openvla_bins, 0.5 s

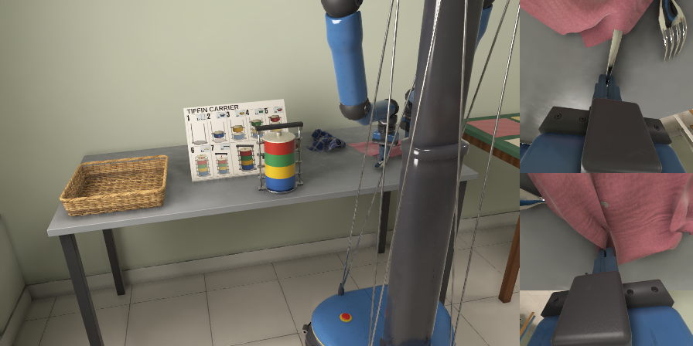R 682 -132 1902, 4 91 42, -39 -37 84, 2. L 518 -56 1741, 4 91 42, 84 20 -51, 6. Base. Camera 715, -4 -91 -42

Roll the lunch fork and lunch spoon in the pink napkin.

128 128 128 128 128 128 9 115 136 110 128 128 128 0 128 128 128
